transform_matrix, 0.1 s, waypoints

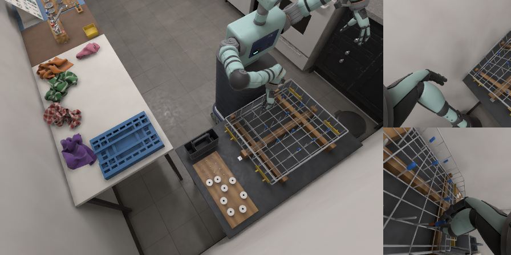R 376 -195 1015, -17 -30 -94, 87 -50 0, 4, tips 12 31 104, 20 47 105, 6 48 105. L 438 152 1366, 0 0 -100, -100 0 0, 81, tips 13 10 103, 18 -89 104, 3 -90 105. Base. Camera 773 -806 2101, -42 16 -89, 52 85 -10
right matrix: 0.467 0.867 -0.171 0.376 0.814 -0.498 -0.299 -0.195 -0.344 0.000 -0.939 1.015; gripper: 0.004; thumb: 0.012 0.031 0.104; index: 0.020 0.047 0.105; middle: 0.006 0.048 0.105
left matrix: 0.001 -1.000 0.001 0.438 -1.000 -0.001 0.000 0.152 0.000 -0.001 -1.000 1.366; gripper: 0.081; thumb: 0.013 0.010 0.103; index: 0.018 -0.089 0.104; middle: 0.003 -0.090 0.105
base: 0.000 0.000 0.000

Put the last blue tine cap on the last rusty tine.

right matrix: 0.475 0.863 -0.172 0.376 0.808 -0.505 -0.303 -0.196 -0.348 0.004 -0.937 0.994; gripper: 0.000; thumb: 0.013 0.034 0.103; index: 0.019 0.046 0.104; middle: 0.005 0.046 0.104
left matrix: 0.001 -1.000 -0.002 0.438 -1.000 -0.001 0.000 0.152 0.000 0.002 -1.000 1.366
base: 0.000 0.000 -0.001
